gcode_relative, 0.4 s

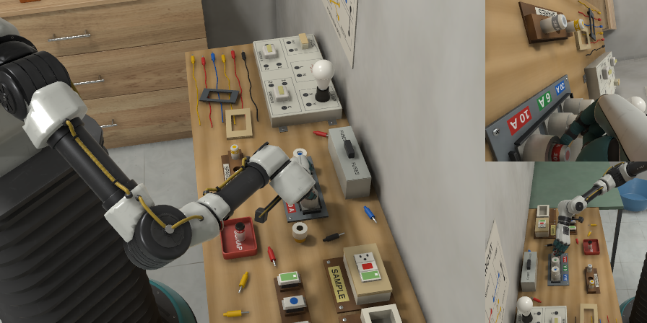R 440 -445 58, 52 -22 -82, 37 93 -1, 11, tips 16 28 124, 15 64 126, 6 45 62, -10 43 56, -22 41 51. Base. Camera -320 -1013 1093, 50 51 -70, 66 -74 -7

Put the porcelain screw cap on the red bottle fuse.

G91 G1 X-0.1 Y-0.2 Z-0.8 A0.0 B0.0 C0.0 S22.4
M100 (thumb) -0.1 -5.5 0.0
M100 (index) 0.0 6.0 0.0
M100 (middle) 0.0 -1.3 10.0
M100 (ring) 0.2 -2.5 7.8
M100 (little) -0.3 -0.8 5.3
